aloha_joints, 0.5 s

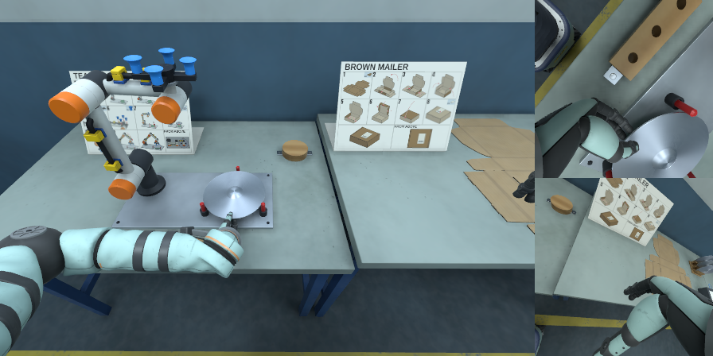R joints 43 134 -15 129 -88 90 -139, 337 -348 327, -28 19 -94, 78 -53 -34, 81, tips 13 -10 103, 18 89 104, 3 90 105. L joints 63 42 -79 116 45 -100 -55, 510 101 38, 99 -1 -17, 17 0 99, 13, tips 13 -27 104, 18 -52 105, 3 -53 105. Torso joints 203. Base. Head 0 36. Camera 171 -1 554, 69 0 -72, 0 -100 0
[1.104, 0.737, -1.381, 2.032, 0.792, -1.739, -0.960, 0.16, 0.013, -0.027, 0.104, 0.018, -0.052, 0.105, 0.003, -0.053, 0.105, 0.745, 2.339, -0.265, 2.251, -1.537, 1.571, -2.423, 1.00, 0.013, -0.010, 0.103, 0.018, 0.089, 0.104, 0.003, 0.090, 0.105, 0.203, 0.000, 0.000, 0.000, 0.001, 0.628]

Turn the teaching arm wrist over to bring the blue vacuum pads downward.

[1.096, 0.786, -1.316, 2.215, 0.893, -1.881, -0.859, 0.33, 0.013, -0.018, 0.104, 0.018, -0.061, 0.105, 0.004, -0.061, 0.105, 0.744, 2.338, -0.263, 2.251, -1.537, 1.572, -2.422, 1.00, 0.013, -0.010, 0.103, 0.018, 0.089, 0.104, 0.003, 0.090, 0.105, 0.203, 0.000, 0.000, 0.000, 0.001, 0.628]
